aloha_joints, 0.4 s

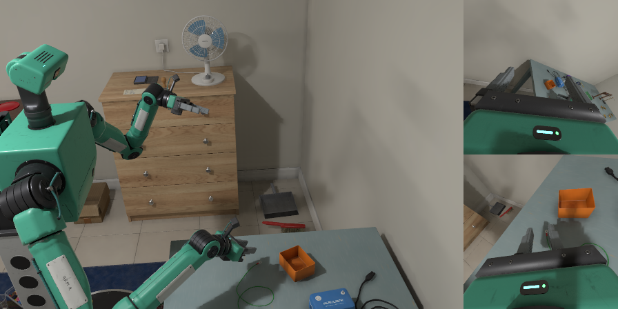R joints 24 32 -30 106 -139 53 1, 662 -154 97, 66 49 -57, 58 -81 -2, 32. L joints 18 40 12 140 53 -71 -141, 533 294 397, 89 -39 -22, -27 -86 43, 110. Torso joints 661. Camera 578 -1171 1068, 4 86 -51, 100 -7 -4
[0.308, 0.702, 0.201, 2.447, 0.920, -1.240, -2.460, 1.00, 0.416, 0.559, -0.529, 1.849, -2.419, 0.923, 0.014, 0.29, 0.661]

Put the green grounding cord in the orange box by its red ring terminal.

[0.307, 0.702, 0.203, 2.448, 0.921, -1.240, -2.460, 1.00, 0.436, 0.533, -0.555, 1.771, -2.429, 0.900, -0.021, 0.29, 0.661]
